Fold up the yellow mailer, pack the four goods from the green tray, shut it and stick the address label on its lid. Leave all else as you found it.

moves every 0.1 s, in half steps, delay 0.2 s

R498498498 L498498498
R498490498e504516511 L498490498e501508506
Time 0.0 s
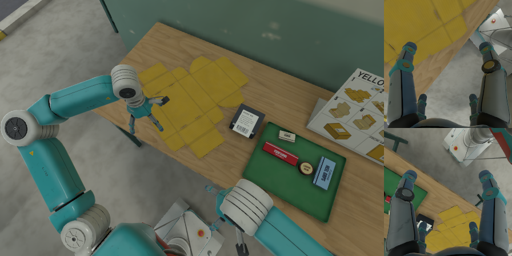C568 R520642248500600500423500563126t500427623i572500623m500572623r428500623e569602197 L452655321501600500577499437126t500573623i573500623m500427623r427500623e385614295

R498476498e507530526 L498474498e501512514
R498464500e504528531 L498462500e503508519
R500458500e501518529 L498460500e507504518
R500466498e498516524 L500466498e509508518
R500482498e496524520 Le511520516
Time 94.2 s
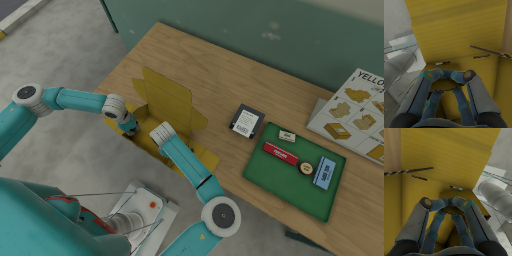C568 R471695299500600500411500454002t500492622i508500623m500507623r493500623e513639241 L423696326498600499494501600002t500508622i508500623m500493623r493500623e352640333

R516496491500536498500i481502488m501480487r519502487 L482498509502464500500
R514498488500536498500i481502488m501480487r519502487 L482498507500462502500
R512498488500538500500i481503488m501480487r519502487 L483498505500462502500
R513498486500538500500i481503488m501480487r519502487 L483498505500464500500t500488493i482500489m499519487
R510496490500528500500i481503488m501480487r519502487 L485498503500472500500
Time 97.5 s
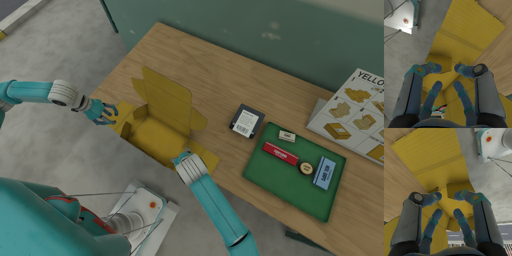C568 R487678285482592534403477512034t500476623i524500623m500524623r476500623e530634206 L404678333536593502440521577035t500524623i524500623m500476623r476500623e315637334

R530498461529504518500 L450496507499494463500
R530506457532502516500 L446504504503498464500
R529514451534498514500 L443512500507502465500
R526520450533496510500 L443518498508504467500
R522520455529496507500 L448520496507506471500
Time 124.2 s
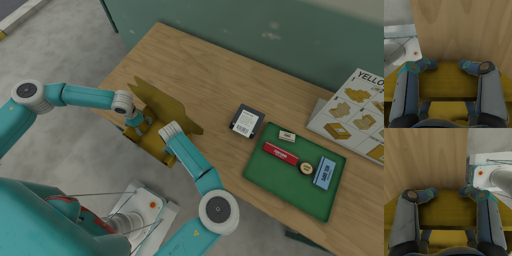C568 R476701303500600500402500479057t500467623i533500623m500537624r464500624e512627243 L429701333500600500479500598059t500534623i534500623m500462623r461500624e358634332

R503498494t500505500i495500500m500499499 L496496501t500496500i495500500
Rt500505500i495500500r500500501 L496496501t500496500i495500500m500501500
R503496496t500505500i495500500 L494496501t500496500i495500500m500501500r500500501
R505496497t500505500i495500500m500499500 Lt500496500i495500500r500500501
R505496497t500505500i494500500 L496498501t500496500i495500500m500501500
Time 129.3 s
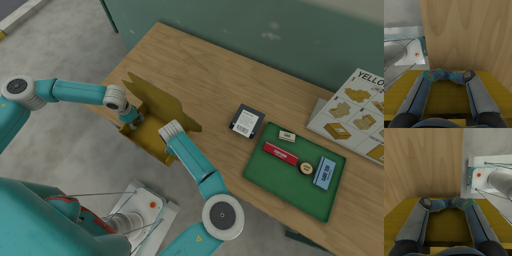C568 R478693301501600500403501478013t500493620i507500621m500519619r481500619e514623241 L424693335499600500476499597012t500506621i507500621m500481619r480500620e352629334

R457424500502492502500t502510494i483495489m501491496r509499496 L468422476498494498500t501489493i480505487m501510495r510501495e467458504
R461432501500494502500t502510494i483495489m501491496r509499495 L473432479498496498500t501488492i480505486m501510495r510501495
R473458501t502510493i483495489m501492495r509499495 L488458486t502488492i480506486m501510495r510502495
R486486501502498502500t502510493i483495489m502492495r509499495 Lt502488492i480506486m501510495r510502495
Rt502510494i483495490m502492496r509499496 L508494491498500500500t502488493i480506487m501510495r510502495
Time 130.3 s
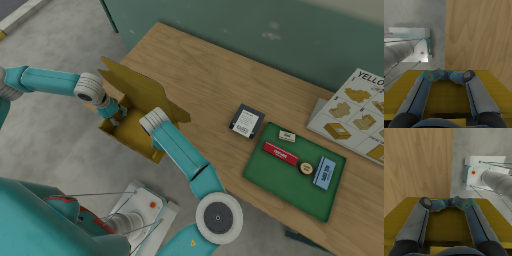C568 R469673301501600499404501472013t500493620i507500621m500519619r481500619e511611242 L413673331499600500471499596012t500506621i507500621m500481619r481500620e341617335

Rt502510494i484495490m502492496r509499495 Lt502488493i481506487m501509495r510502495 B500500469
R492494501t502510494i484495490m502492496r509499496 L510494490t502489493i481506487m501509495r510502495 B500499459
Rt502510494i484494490m503492496r508498496 Lt502489493i481507487m501509495r510503495 B500497450
R493498503t502510494i484494490m503492496r508498496 Lt502489493i481507487m502509495r510503495 B500496443
Rt502510494i484494490m503492496r509498495 Lt502489493i481507487m502509495r510503495 B500494436
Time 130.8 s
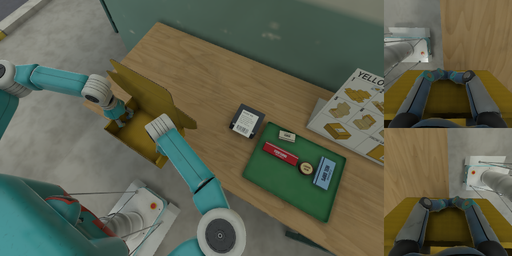C568 R475673294501600499402501479013t500493620i507500621m500519619r482500619e512611233 L422673329499600500479499598012t500506622i507500621m500481620r481500620e351617339

Rt502510494i483494489m503492496r509498495 L508496489t502489492i481507487m502509495r510503494 B500491431
Rt502510494i483494489m503492496r509498495 Lt502489492i481507487m502509495r510503494 B500489429
Rt502510493i484494490m503492495r508498495 Lt502489493i481507487m502509495r510503494 B501486426
Rt502510494i485494491m503492496r508498496 Lt502489493i481507487m502509495r509503495 B501483425
R493494505t502510494i485494491m503492496r508498496 L506496489498502498500t502489493i481507487m502509495r509503495 B502480428
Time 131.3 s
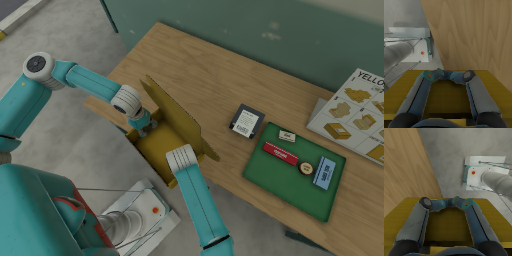C568 R490673271500600499400501504013t500493620i507500621m500519619r482500619e510611203 L447673318499600501503499600012t500506621i507500621m500481619r481500619e381617346

Rt502510494i485494491m503492496r508498496 Lt502489493i481507487m502509495r509503495 B503478429
Rt502510494i484494490m504492496r508498496 Lt502489493i481507487m502509495r509503495 B503475433
Rt502510494i484494490m504492496r508498495 Lt502489493i481508487m502509495r509504495 B504472445
R492496511t502510494i485494491m504492496r508498496 Lt502489493i482508487m502509495r509504495 B504470451
Rt502510494i485494491m504492496r508498496 Lt502489494i482508488m502509496r509504495 B504467465
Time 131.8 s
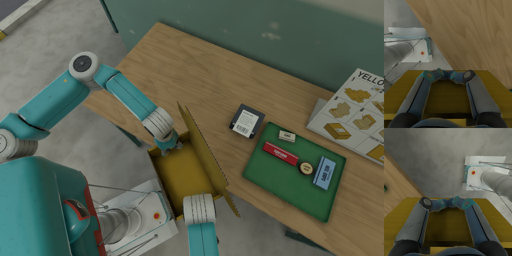C568 R500673242500600499405500532013t500493620i507500621m500519619r481500619e500611171 L472673299499600501532499595012t500506621i507500621m500481619r481500619e416617345

R494496511t502510494i485493491m504492496r508498496 Lt502489494i482508488m502509496r509504495 B503466474
Rt502510494i484493491m504492496r508497496 L498494491t502489493i482508488m502509495r509504495 B502464482
Rt502510494i485493491m504492496r508497496 Lt502489493i482508488m502509495r509504495 B502463490
Rt502510494i484493490m504492496r508497496 Lt502489493i482508488m502509495r509504495 B504463494
Rt502511494i484493490m504492496r508497496 Lt502490494i482508488m502509495r509504495 B512462501
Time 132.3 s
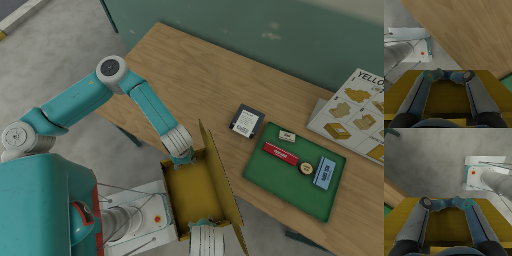C568 R503674227500600499411500546013t500493620i507500621m500519619r481500619e492611157 L484674288499600501545499589012t500506622i507500621m500481619r481500619e435617341

R498498510t502511494i484493490m505492496r508497496 Lt502490494i482508488m503508495r509504495 B525462513
Rt502510493i484493490m505492495r508497495 Lt502490494i482508488m503508495r509504495 B537462519
Rt502510493i484493490m505492495r508497495 L505498493496500499500t502490494i482509488m503508496r509505495 B547463521
Rt502510493i484494490m505492495r508497495 Lt502490494i482509488m503508496r509505495 B555464522
Rt502510494i485493491m505492496r508497496 Lt502490494i482509488m503508496r509505495 B560465522
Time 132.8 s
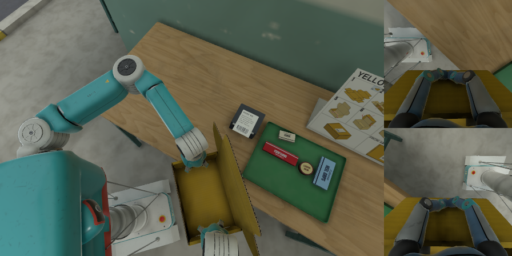C568 R513673225500600499413501550012t500493621i507500621m500519619r481500619e499611155 L497673286500600501550499587012t500506622i507500621m500481619r481500619e450617342

Rt502510494i486493491m505492496r508497496 L500496490t502490494i482508488m503508496r509505495 B561466522
Rt502510494i485494491m506492496r508496496 L500496490t502490494i482508488m503508496r509505495 B559467522
Rt502511494i484494491m506492496r508496496 Lt502489494i482508488m503508496r509505495 B555468523
Rt502511494i485494491m506492496r508496496 Lt502489494i482508489m503508496r509505495 B547469523
Rt502511493i484494490m506492496r508496496 Lt502489493i482508488m503508496r509505495 B537469523
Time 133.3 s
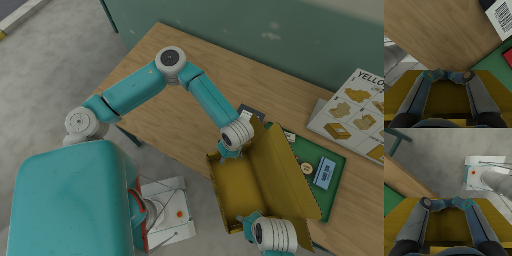C568 R544674233500600499414500550013t500493620i507500621m500519618r481500619e529611163 L527674294499600501550499587012t500506622i507500621m500481619r481500619e481617350

Rt502510493i483494489m506493496r508496496 Lt502490494i482508489m503508496r509506495 B524469524
R490492508t502510493i483494489m506493496r508496496 Lt502490493i482508488m504508496r509506495 B511469525
Rt502510494i484494490m506493496r508496496 Lt502490494i482508488m504508496r509506495 B504469530
Rt502511493i486494491m506493496r508496496 Lt502490493i482508488m504508496r509506495 B501471526
Rt502511493i485494491m506493496r508496496 Lt502489493i482508488m504508496r509506495 B500472525
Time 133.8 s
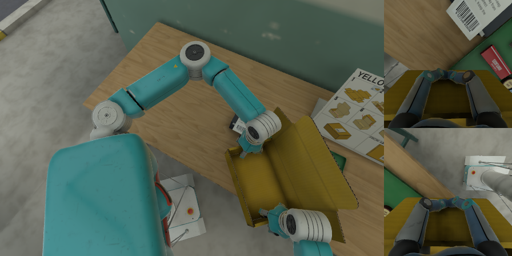C568 R559674238500600499413500549013t500493621i507500621m500519618r481500619e546611168 L542673300499600501548499588012t500506622i507500621m500481619r481500619e494617354

Rt502511493i485494490m506493496r508496495 Lt502489493i482508488m504508496r509506495 B500473530
Rt502511493i484494490m506493496r508495495 Lt502489494i482508488m504508496r509506495 B500474535
Rt502511493i484494490m506493496r508495495 Lt502490494i482508488m504508496r509506495 B500476543
Rt502511493i485494491m506493496r508495496 L500496490t502489493i482508488m504508495r509506495 B500478551
R494496511t502511493i485494491m506493496r508495496 Lt502489493i482508488m504508495r508506495 B500479558
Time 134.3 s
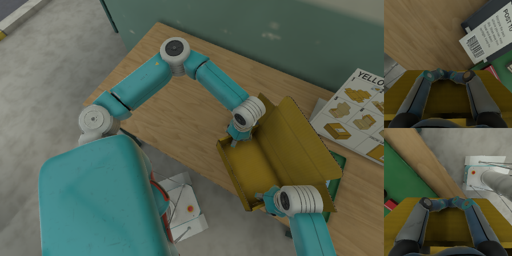C568 R558673252500600499407501537013t500493621i507500621m500519618r481500618e554611181 L533673310499600501537499593012t500506622i507500621m500481619r481500619e479617359

Rt502511493i485494491m506493496r508495496 L501496492t502489493i482508488m504508495r508506495 B500481564
Rt502511493i485494491m506493496r508495495 Lt502490494i482508488m505508496r508506495 B501484568
Rt502511493i484494490m506493496r508495495 Lt502490494i482508489m505508496r508506496 B501487572
Rt502511493i485494490m506493496r508495495 Lt502490494i482508489m505508496r508506496 B502489578
R490496508502498500500t502511493i485494491m506493497r508495496 L501496492498500498500t502489494i482508489m505508496r508506496 B503492579
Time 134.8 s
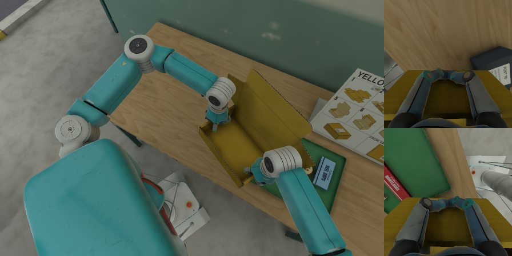C568 R551673275500600499401501515013t500493621i507500621m500519618r481500618e564611205 L513673327499600501515499599012t500506622i507500621m500481619r481500619e450617362

Rt502511493i485494491m506493497r508495496 Lt502489494i482508488m505508496r508506496 B503495581
R491496506t502510494i484494491m506493497r508495496 Lt502489493i482508488m505508496r508506496 B503497581
Rt502511494i483494490m506493497r508494496 Lt502489493i482508488m505508496r508506496 B503500578
Rt502511493i483494489m506493496r508494496 Lt502490493i482508488m505508496r508506496 B503503574
Rt502511493i484494490m506493496r508494496 Lt502490494i482508488m505508496r508506496 B503506571
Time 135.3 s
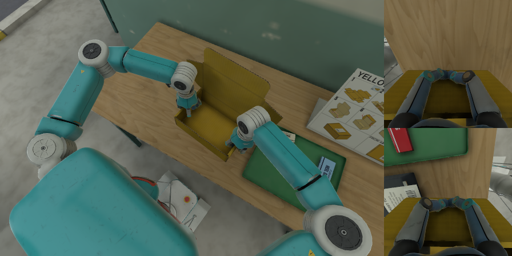C568 R536673304501600499401501485013t500493621i507500621m500519618r481500618e568612240 L484673341499600501485499599012t500506622i507500621m500481619r480500619e414617356

Rt502511493i484494490m506493496r508494496 Lt502490494i482508488m505508496r508506496 B502508565
Rt502510494i485494491m506493497r508494496 Lt502489493i482508488m505508496r508506496 B502511557
Rt502510493i485494490m506493496r508494496 Lt502489493i482508488m506508496r508506496 B502514550
Rt502510493i484494490m506493496r508494496 Lt502489493i482508488m506508496r508506496 B501516541
Rt502510493i484494490m506493496r507494496 Lt502489494i482508488m506508496r508506496 B500517533
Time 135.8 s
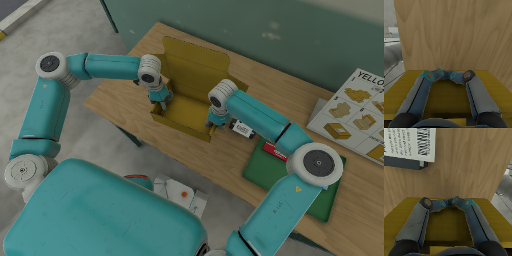C568 R517673325501600499408501460013t500493621i507500622m500519618r481500618e564611273 L457673348499600501459499591012t500507622i507500621m500481619r480500619e385617344

R491494496t502511493i485494491m506493497r507494496 Lt502489494i482508488m506508496r508506496 B500519529
Rt502511493i486494491m506494496r507494496 L510492492t502489493i482508488m506508496r508506496 B501520524
Rt502511493i485494490m506493496r507494496 Lt502489493i482508488m506508496r508506496 B502521516
Rt502510493i484494490m506493496r507494496 Lt502490493i482508488m506508496r508506496
Rt502510494i484494490m506493497r507494496 Lt502490494i482508488m506508496r508506496
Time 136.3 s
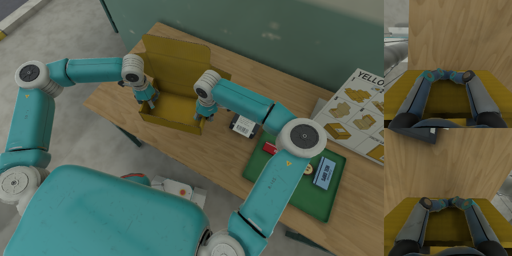C568 R507673332501600499414501450013t500493620i507500621m500519618r481500618e560611286 L445673349499600500449499586012t500506622i507500621m500481619r480500619e374617336

R490494498t502510493i484494490m506494496r507494496 Lt502490494i482508488m506508496r508506496
Rt502511493i485494491m506494497r507494496 Lt502489493i482508488m506508496r508506496
Rt502511493i484494490m506494497r507494496 Lt502488493i482508488m506508496r507506496
R490494498502500502500t502511493i484494490m506493497r507494496 Lt502489493i482508488m506508496r507506496
R490494498t502510494i484494490m506493497r507494497 Lt502489493i482508488m506508496r507506496
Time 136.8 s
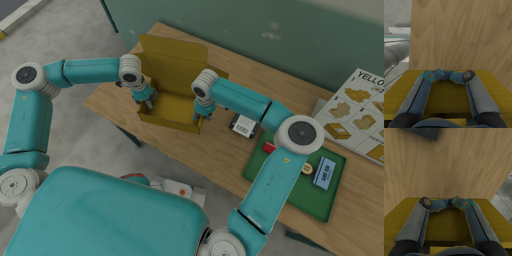C568 R506674333501600499414501448013t500493620i507500621m500519618r481500618e560611287 L444673349499600500448499585012t500506622i507500621m500481619r480500619e373617335

Rt502511493i484494490m506493497r507494496 L511496496t502490494i482508488m506508496r508506497
Rt502511493i484494490m506494496r507494496 Lt502489493i482508488m506508496r508506496
Rt502511493i485494490m506494496r507494496 Lt502489493i482508488m506508496r508506496
R488514500t502511493i484494490m506494496r507494496 L510514492t502489493i482508488m506508496r508507496 B500500500
R487546502t502511493i484494490m506494497r507494496 L514546492t502489493i482508488m506508496r508507496
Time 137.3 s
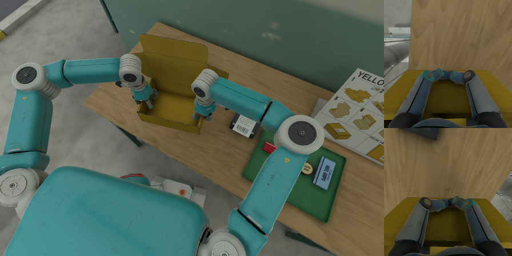C568 R506673333501600499414501449013t500493620i507500621m500519618r481500618e560611287 L444673349499600500448499585012t500506622i507500621m500481619r480500619e373617335

R482568499501498504500t502511493i486494491m506494497r507494496 L512568492499502496500t502490494i482508488m506508496r507507496
R487578504501500504500t502510494i486494492m506494498r507494497 L521578496499504496500t502490494i482508488m506508496r507507496
R487574504t502510494i486494491m506494497r507494496 L525574496t502490494i482508488m506508496r507507496
R482560497503500505500t502509494i485494491m507494497r507494496 L522562490t502490494i482508487m506508496r507507496
R478548498t500511493i480500486m500492498r509500497 L519548487t500487491i480500486m500510496r509500497
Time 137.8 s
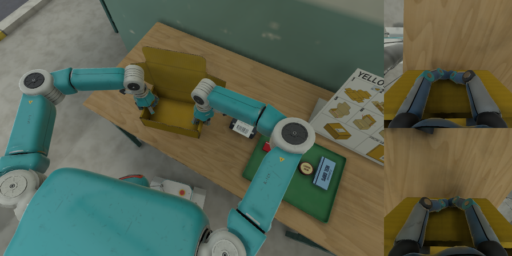C568 R505687333501600499414501449013t500493620i507500621m500519618r482500618e559619288 L444687348499600500448500585012t500507622i507500621m500481619r481500619e373625335

R477536504503498507500e486520510 L518536491499502494500
R477526506 L518526493
R475516504 L518516489
R476508500 L519508487
hold
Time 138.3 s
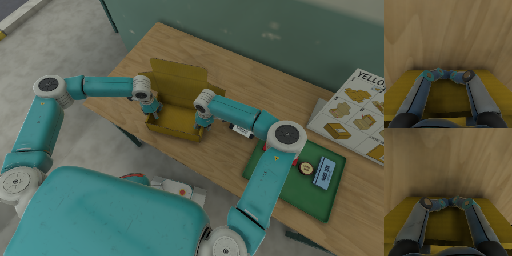C568 R506701333501600499414500449012t500493621i508500622m500518619r482500619e559626289 L445701349499600500449500586011t500507622i507500621m500482619r481500619e375633335

R477500502501498504500
hold
hold
Rt500506496i489500493m500496498r504500498 Lt500493496i489500494m500505498r505500498
Rt500501500i499500500m500499500r501500500 Lt500499500i499500500m500501500r501500500
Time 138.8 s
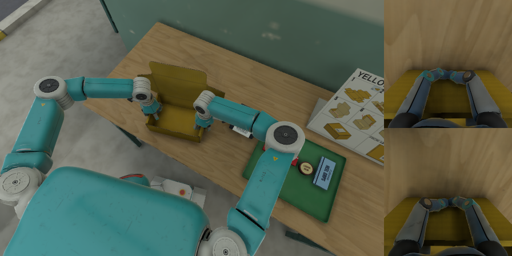C568 R506702333501600500414501449012t500493621i508500622m500518619r482500619e558627289 L444702349499600500449499586011t500507621i507500621m500482619r481500619e375634335

Rt500499500i501500500m500502500r498500500 Lt500501500i501500500m500499500r498500500
Rt500498500i502500500m500503500r497500500 Lt500502500i502500500m500497500r497500500
Rt500497499i503500499m500504500r496500500 Lt500503499i503500499m500496500r496500500
Rt500487500i512500500m500510502r490500502 Lt500512500i512500500m500489502r490500502
Rt500482501i518500500m500512503r488500503 Lt500518500i519500500m500487503r487500503
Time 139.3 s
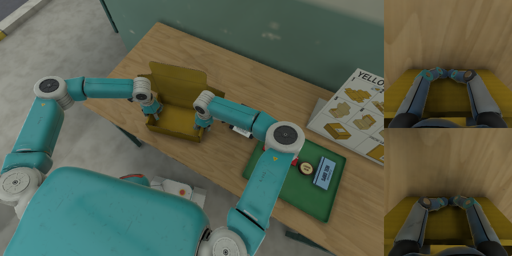C568 R505702333500600500414500449016t500490622i511500622m500519619r481500619e558627289 L445702349499600500449499586015t500509622i510500622m500481619r480500619e375634335

Rt500482501i519500500m500509503r491500503 Lt500519499i520500500r490500503
Rt500486500i515500499m500504502r496500502 Lt500515499i516500500m500495502r495500502
Rt500496501i507500500m500500502r500500502 Lt500505500i508500500m500501501r501500501
Rt500503500i496500500m500498500r502500501 Lt500498501i499500501m500504501r504500501
Rt500512498i484500497m500489497r511500497 Lt500495501i495500501
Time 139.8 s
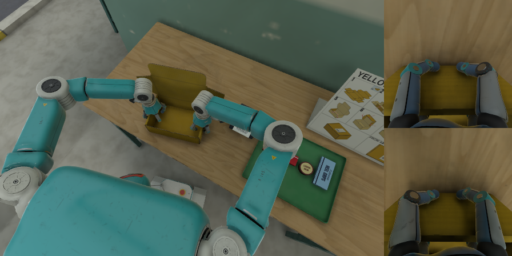C568 R503702334499600500414499449049t500469622i530500622m500531622r470500622e557628290 L447703348501600500449501586050t500531622i531500622m500468622r468500622e376634335

Rt500504500i497500501m500498500r502500500 Lt500496501
Rt500501500i499500500m500496500r504500500 Li496500500r502500500
Rt500505499i494500498m500491498r509500498 Li498500500m500501500
R500498498t500499501i502500501m500502501r498500501 Lt500497499i496500499m500505499r505500499
Rr496500501 Lt500493498i490500497m500510497r510500497
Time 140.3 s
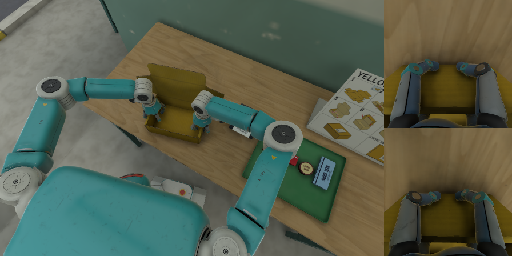C568 R503702334499600500414499449039t500474622i526500622m500526622r475500622e557628290 L447703348501600499449501586043t500529623i529500623m500472623r472500623e376634335

Rt500496501 Lt500492498i489500497m500511497r511500497
R498472498 L500472498t500495499i493500498m500506498r506500498
R500428498 L500428498t500499500i498500500m500501500r501500500e495456503
R500396498 L500394498t500499500m500499501r499500501
R501386496t500501500 L499386496t500500501m500498502r498500502
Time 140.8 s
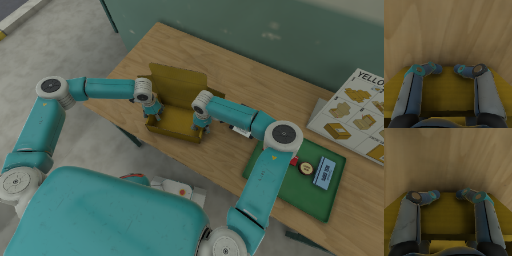C568 R503701334499600500414499449042t500471623i528500623m500527623r473500623e558627289 L447701348501600499449501586027t500522622i522500621m500481620r481500621e376633335

R500410498e501448492 L498412498i500500501m500498501r498500501
R498458498 L498458498m500498501
Rt500501500
R500498498i499500500 L500498500t500505500i505500500m500493501r493500501
hold
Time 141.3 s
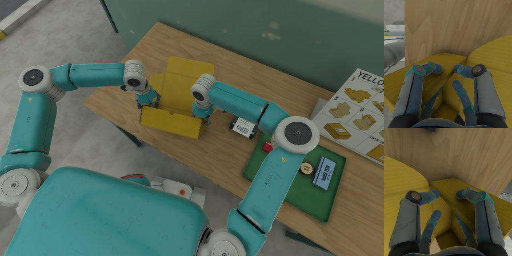C568 R503678334499600501414499449042t500472623i528500623m500527623r473500623e559614287 L447679348501600500449501586030t500522623i523500623m500479622r479500622e374621335

hold
hold
L500498498
hold
hold
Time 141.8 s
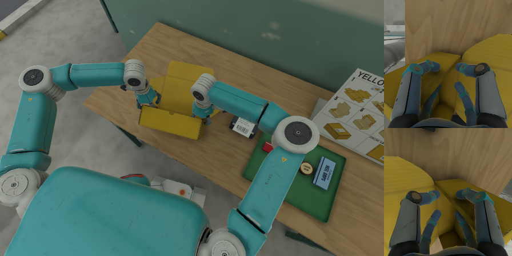C568 R503679333499600500414499449042t500472623i528500623m500527623r473500623e559614287 L447679348501600500449501586041t500527623i528500623m500473623r473500623e374621335

hold
hold
R496498499 L503496496
R492498501 L507496495
R492496501 L509496498
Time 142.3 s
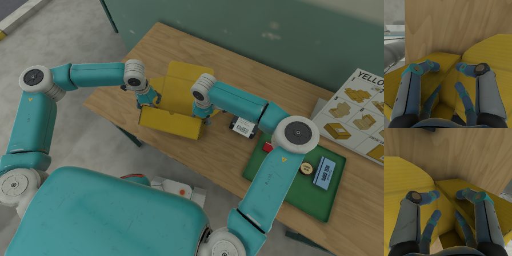C568 R503679334499600500414499449042t500472623i528500623m500527623r473500623e559614288 L447679348501600500449501586041t500527623i528500623m500472623r473500623e375621335

R492496501 L507498497i499500500
hold
Ri497500499 Li497500500
Ri496500499 Li496500500
Ri495500499 Li495500500
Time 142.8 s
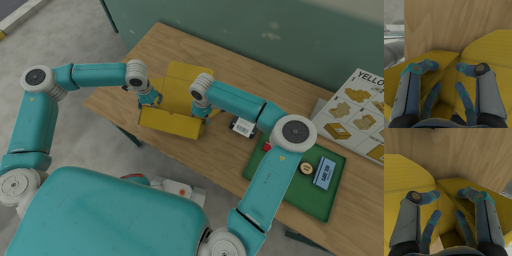C568 R502679334499600500414499449042t500472623i531500624m500527623r473500623e558615288 L448679347501600500449501586041t500527623i530500623m500472623r473500623e376621336

R498496500502500500500i494500498 L502496498502500498500
R497488504509500498500 L504488501509500496500i494500499
R499480506517500495500i493500498 L505482505517500495500
R499480508521500496500 L505482507521500494500i493500498
R501486508523500496500i492500498 L505486507521500494500
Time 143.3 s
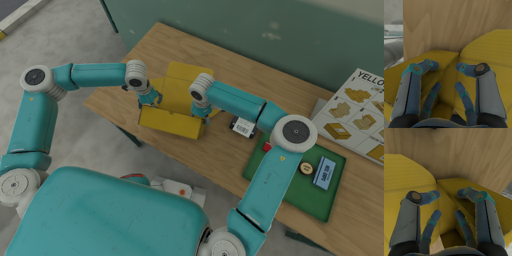C568 R502678335500600503414501448042t500472623i531500624m500527623r473500623e558614288 L448678348502600502450499586041t500527623i531500624m500472623r473500623e375621336

R500492510523500496500 L504490509521500494500i492500497
R498494510521500494500i491500498 L504494509521500494500i491500497
R499494508521500494500i491500498 L505494507522500492500
R499494508523500496500i490500497 L505494507522500492500
R499496508523500496500 L505498505521500494500
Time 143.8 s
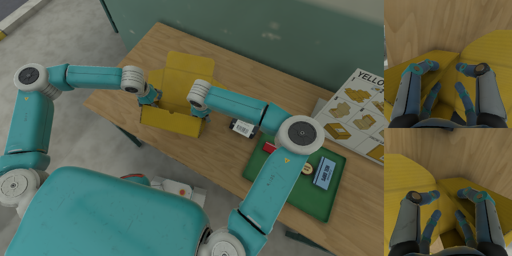C568 R503675338505597522415516450042t500472623i530500624m500527623r473500623e560611286 L449676351506597522449485585041t500527623i530500624m500472623r473500623e373618335

R499498508521500496500i490500497 L505500505521500494500i491500497
R498500510521500496500i490500497 L505500507521500494500e498496500
R498502510523500496500i490500497 L504500509522500492500
R499504508523500496500i490500497 L507502507522500492500i490500497
R499504508523500496500 L507506507521500494500
